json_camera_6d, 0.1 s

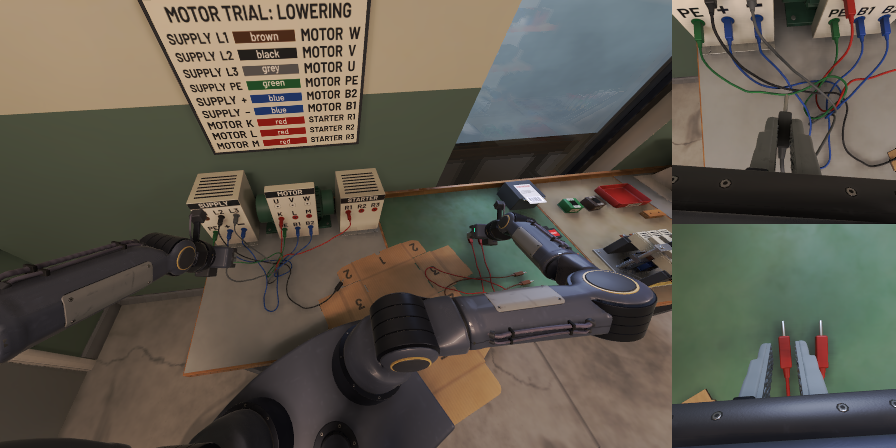R 537 47 873, 4 18 98, 100 7 -5, 21. L -294 93 614, 2 18 98, 100 4 -3, 11. Base. Head -31 52. Camera 749, 0 -62 -78
{"right": {"position": [0.537, 0.047, 0.873], "rotation": [0.079, -0.981, 0.180, 0.996, 0.071, -0.054], "gripper": 0.021}, "left": {"position": [-0.294, 0.093, 0.614], "rotation": [0.042, -0.983, 0.178, 0.999, 0.038, -0.030], "gripper": 0.011}, "base": [0.000, 0.000, 0.000], "head": [-0.550, 0.899]}

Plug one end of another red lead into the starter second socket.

{"right": {"position": [0.536, 0.056, 0.886], "rotation": [0.080, -0.981, 0.179, 0.996, 0.071, -0.056], "gripper": 0.021}, "left": {"position": [-0.294, 0.093, 0.614], "rotation": [0.043, -0.983, 0.178, 0.999, 0.038, -0.030], "gripper": 0.000}, "base": [0.000, 0.000, 0.000], "head": [-0.549, 0.899]}
